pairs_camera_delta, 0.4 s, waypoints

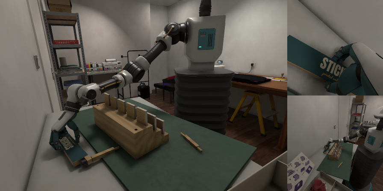R -312 204 625, 22 95 20, -73 30 -62, 50, tips 15 15 124, 24 80 126, 6 80 125, -10 41 57, -22 41 51. Base. Camera 387, -4 -96 -29

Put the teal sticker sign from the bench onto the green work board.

position x=-4 y=-24 z=-9 rotation rx=-0.7 ry=-0.1 rz=+0.6 grip=-16 thumb thumb_x=+2 thumb_y=+28 thumb_z=-6 index index_x=-1 index_y=-15 index_z=-2 middle middle_x=+0 middle_y=-13 middle_z=-3 ring ring_x=-1 ring_y=+2 ring_z=-1 little little_x=+0 little_y=+0 little_z=+0 | base forward=+1 left=+0 turn_left=+0.0
